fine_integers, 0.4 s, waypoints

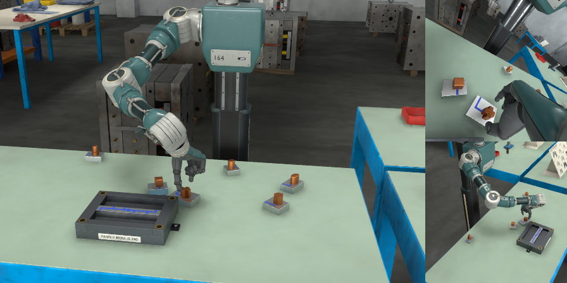R 488 -55 68, -1 0 -100, -95 33 0, 31, tips 15 15 124, 15 77 126, 6 44 74, -10 41 66, -21 39 59. Base. Camera 1720 230 698, -92 -15 -37, -17 99 1
48794,-5512,6782,18213,-25524,-4,3079,1453,1478,12435,1494,7740,12579,624,4375,7396,-972,4070,6588,-2100,3904,5933,0,0,0

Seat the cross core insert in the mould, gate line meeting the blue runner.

48822,-5594,4409,18285,-25392,73,1836,1466,2363,12439,1508,6467,12585,621,4377,7407,-978,4099,6519,-2161,3875,5943,-16,0,1
